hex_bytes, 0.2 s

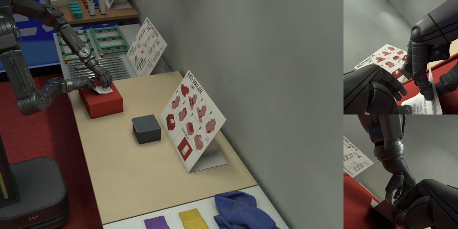R -369 1121 1702, 65 70 29, 64 -71 29, 0, tips 12 36 103, 19 44 105, 5 46 104, -8 36 47, -18 35 43. L -312 1125 1721, 32 90 -29, -69 43 58, 16, tips 12 -25 104, 18 -54 105, 3 -53 105, -10 -54 102, -23 -56 91. Base. Camera 1241, 2 60 80, 100 -4 0

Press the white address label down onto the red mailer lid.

7FC7E981E8D97EB807FFF800800800800800800800800800800800800800800800807833874800800800CDA800800800800800800800800800800800800800800800800800800
